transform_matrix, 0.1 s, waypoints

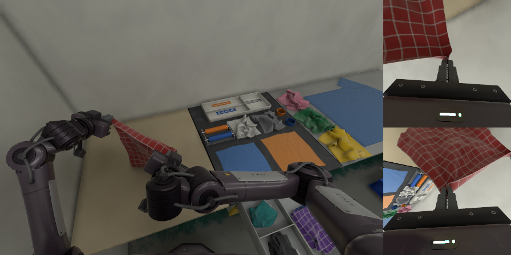R 401 71 1148, 79 9 -60, 27 84 47, 2. L 572 325 1146, 84 -10 -53, 26 94 24, 2. Base. Head 0 49. Camera 134 1 1591, 66 0 -75, 0 -100 0
right matrix: -0.549 0.265 0.793 0.401 0.534 0.841 0.088 0.071 -0.643 0.472 -0.603 1.148; gripper: 0.002
left matrix: -0.473 0.257 0.843 0.572 0.335 0.937 -0.098 0.325 -0.815 0.236 -0.529 1.146; gripper: 0.002
base: 0.000 0.000 0.000
head: 0.001 0.849

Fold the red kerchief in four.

right matrix: -0.529 0.256 0.809 0.357 0.612 0.776 0.154 0.101 -0.589 0.576 -0.567 1.178; gripper: 0.003
left matrix: -0.393 0.233 0.890 0.526 0.314 0.943 -0.108 0.357 -0.864 0.237 -0.444 1.177; gripper: 0.003
head: -0.006 0.849
